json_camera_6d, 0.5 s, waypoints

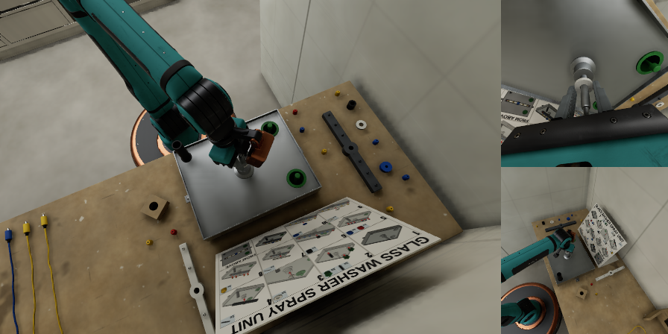R -22 -18 644, 28 43 86, 37 -87 31, 32. Camera 712, -6 -36 -93
{"arm": {"position": [-0.022, -0.018, 0.644], "rotation": [-0.886, -0.230, 0.404, 0.370, -0.875, 0.313], "gripper": 0.032}}

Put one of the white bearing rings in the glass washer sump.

{"arm": {"position": [-0.021, -0.010, 0.667], "rotation": [-0.886, -0.230, 0.404, 0.370, -0.874, 0.315], "gripper": 0.000}}
